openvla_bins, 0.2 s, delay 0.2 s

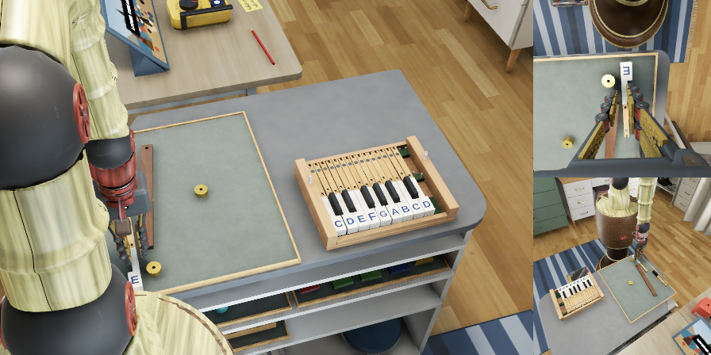R -245 132 1178, 0 67 74, -96 19 -18, 17. Base. Camera 1754, 1 -66 -75

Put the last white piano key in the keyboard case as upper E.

123 133 133 128 128 128 32 128 128 128
